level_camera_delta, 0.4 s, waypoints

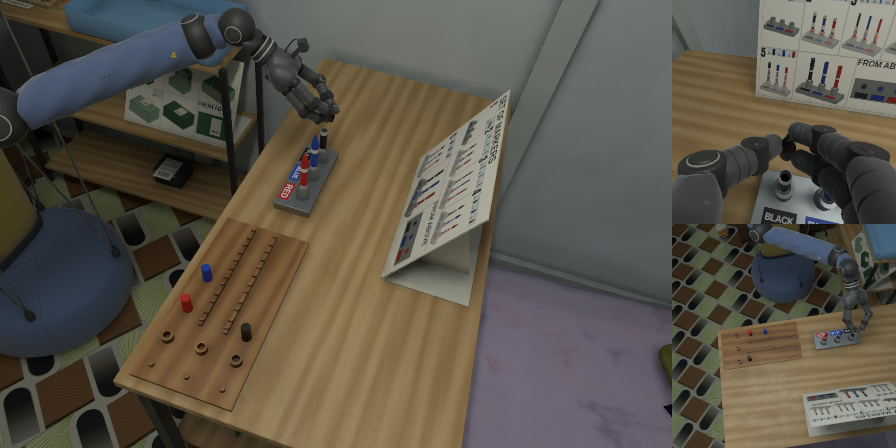R 43 702 962, 78 61 -12, -17 2 -99, 6, tips 0 -13 176, 15 13 177, -15 19 178. Base. Camera 886, 6 76 65, 100 -8 0

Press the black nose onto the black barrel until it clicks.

R500504499500500500494t500508497i500495499m500493498
